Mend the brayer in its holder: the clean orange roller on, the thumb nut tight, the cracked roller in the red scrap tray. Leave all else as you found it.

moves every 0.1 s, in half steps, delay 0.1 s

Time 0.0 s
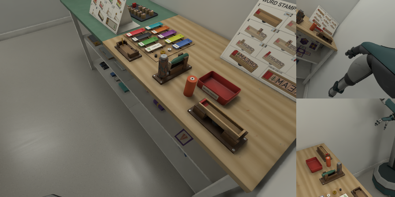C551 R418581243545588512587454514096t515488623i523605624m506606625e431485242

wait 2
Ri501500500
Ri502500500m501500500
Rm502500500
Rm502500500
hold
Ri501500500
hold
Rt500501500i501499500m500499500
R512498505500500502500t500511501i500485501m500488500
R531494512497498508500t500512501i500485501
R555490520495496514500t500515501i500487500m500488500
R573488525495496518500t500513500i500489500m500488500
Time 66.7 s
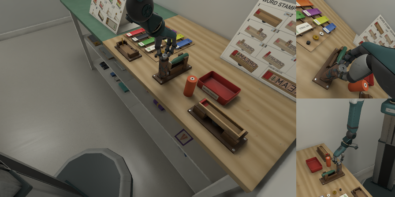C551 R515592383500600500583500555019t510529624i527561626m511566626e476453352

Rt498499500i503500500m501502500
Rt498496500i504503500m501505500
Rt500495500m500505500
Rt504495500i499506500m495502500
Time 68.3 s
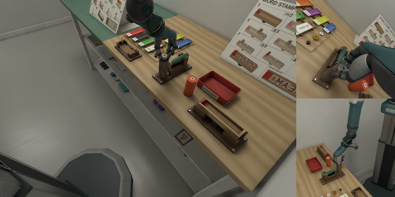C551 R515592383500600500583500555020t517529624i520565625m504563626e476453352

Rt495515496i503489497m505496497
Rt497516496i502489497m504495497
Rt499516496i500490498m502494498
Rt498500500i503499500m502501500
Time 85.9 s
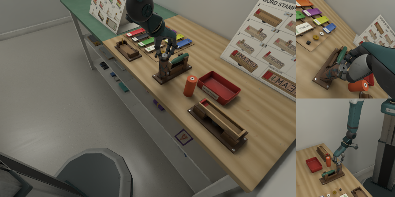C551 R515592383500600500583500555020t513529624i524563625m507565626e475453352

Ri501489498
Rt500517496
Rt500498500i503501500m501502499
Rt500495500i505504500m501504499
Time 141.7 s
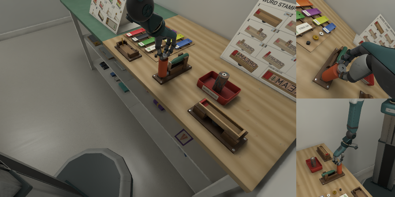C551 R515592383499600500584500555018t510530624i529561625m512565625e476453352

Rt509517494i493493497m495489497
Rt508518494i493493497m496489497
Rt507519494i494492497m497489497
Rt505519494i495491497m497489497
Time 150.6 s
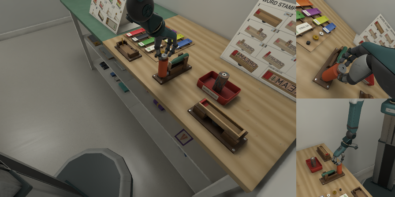C551 R515592383499600500584500555028t508525624i531566625m510570625e476453352

Rt504514498i496491499m500492499
Rt507519496i493489498m498488498
Rt510515497i494492498m497488497
Ri495493498
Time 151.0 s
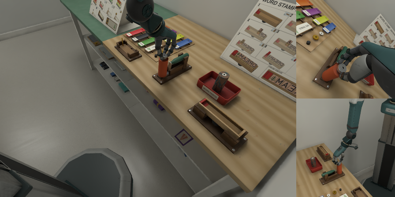C551 R515592383499600500584500555018t508531624i530561625m512567625e476453352

Rt511515496i495493498
Ri495493497m496490497
Rt509517494i494493497m495490497
Rt508518494i493492497m495490497
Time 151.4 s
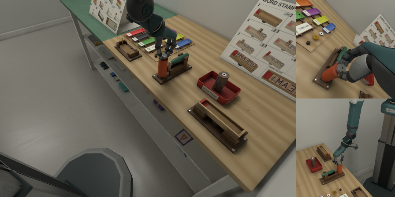C551 R515592383499600500584500555019t514529625i527563626m511564625e476453352

Ri493492497m496489497
Rt505519494m497490497
Ri496490497m498490497
Rt500500499i498501499m497500500
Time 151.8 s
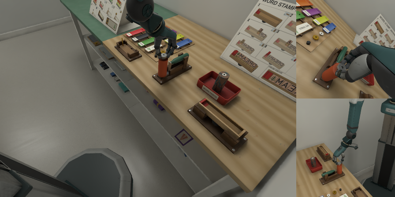C551 R515592383499600500584500555019t521529624i520566625m505560625e475453352

Rt499497500i499504500m496503501
Rt499496500i501505500m496505501
Rt497496500i503503500m499505500
Rt492497500i508500500m504507500
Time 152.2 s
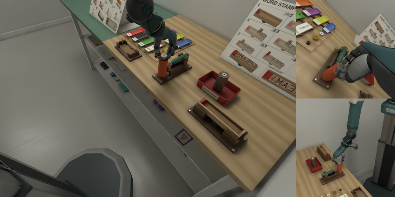C551 R515592383499600500584500555024t522527624i519570625m500562625e476453352

Rt487499500i511496500m510507500
Rt486502500i511493500m512506500
Rt492505499i506493499m508502499
Rt500512499i500491499m503495499
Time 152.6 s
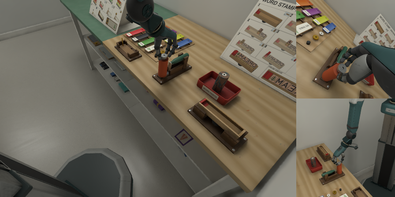C551 R515592383499600500584500555028t510525624i530567625m509569625e476453352

Rt506518497i495489498m499490498
Rt507519496i494490498m498489498
Rt510515496i495493498m497489497
Ri495493498
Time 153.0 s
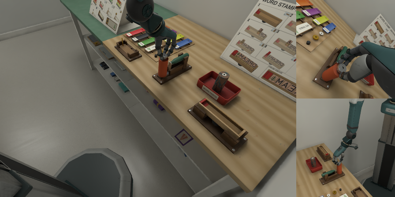C551 R515592383499600500584500555018t508531624i530561625m512566625e476453352

Rt511516495i494493497
Ri494494497m496489496
Rt509517494i493493497m495489497
Rt508518494i494492497m495489497
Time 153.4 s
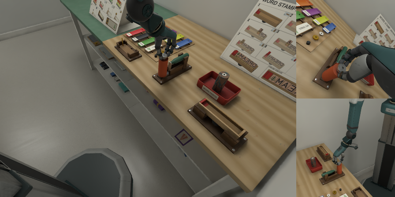C551 R515592383499600500584500555020t514529625i527563625m510565625e476453352

Ri494491497m496489497
Rt505519494i495491497
Rm499491497
Rt500498500i499502500m497502501
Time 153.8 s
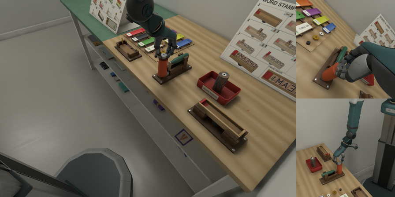C551 R515592383499600500584500555018t521529624i520566625m504559624e476453352

Rt499495500i500505500m495504501
Rt497495500i502504500m496506501
Rt494496500i506501500m501507500
Rt489499500i510497500m508507500
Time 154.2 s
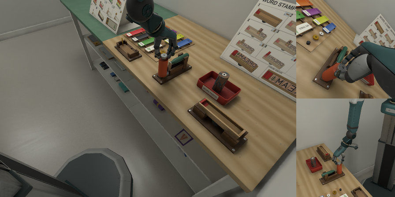C551 R515592383499600500584500555025t522526624i519570625m500562625e476453352

Rt486501500i512494500m512507500
Rt489503500i509494500m510503500
Rt496509499i502493499m505498499
Rt504516497i496490498m500491498
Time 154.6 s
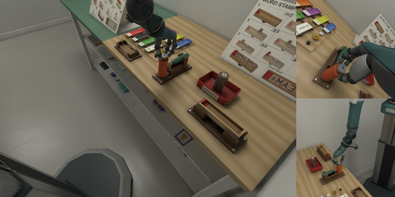C551 R515592383499600500584500555027t508526624i531565625m511570625e476453352

Rt507519495i493489497m498488497
Rt510515496i495492498m498489497
Rt510515496i495493498
Rt510515496i495493498m497490497
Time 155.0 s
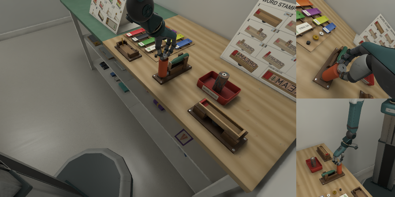C551 R515592383499600500584500555018t510531624i529561625m512566625e476453352

Rt509516495i494493497m496490497
Rt509517494i494493497m495490497
Rt508518494i494493497m495489497
Rt507518494i494492497m496489497
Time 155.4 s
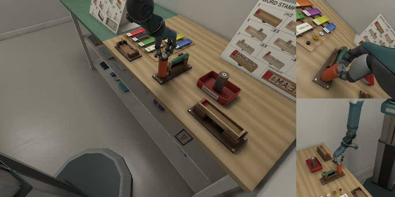C551 R515592383499600500584500555020t517529625i525564625m508563625e476453352

Rt505519494i495491497m497489497
Ri496491497m498490497
Rt500500499i498501499m497500500
Rt500496500i499504500m495504501
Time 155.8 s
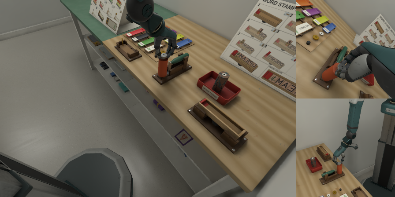C551 R515592383499600500584500555018t523530624i519566625m504558624e476453352

Ri500504500m496505501
Rt496496500i504502500m500506500
Rt491498500i509499500m506507500
Rt486500500i512495500m510507500
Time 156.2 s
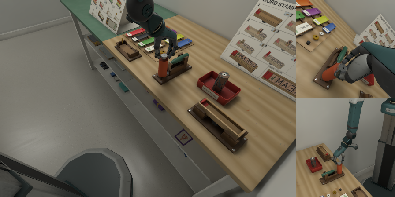C551 R515592383499600500584500555027t521525624i521570625m501564625e476453352

Rt487502500i511494500m511505500
Rt493506499i505493499m507500499
Rt501513498i498491499m502494499
Rt507519496i494489498m499489498
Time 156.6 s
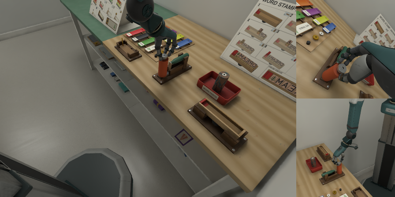C551 R515592383499600500584500555025t507527624i532564625m512570625e476453352

Rt510516496i494492498m498488497
hold
R500502500t510515496i495493498m497490497
Rt509516495i494493497m496490497
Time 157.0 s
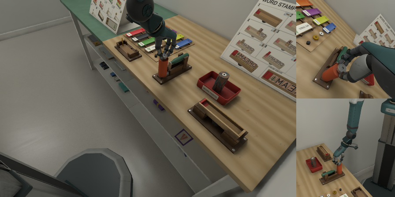C551 R515592383499600500584500555018t511530624i529561625m512565625e476453352

Rt509517495i494493497m495490497
Rt508517494i493493497m495489497
Rt507518494i494492497m496489497
Ri494491497m497490497
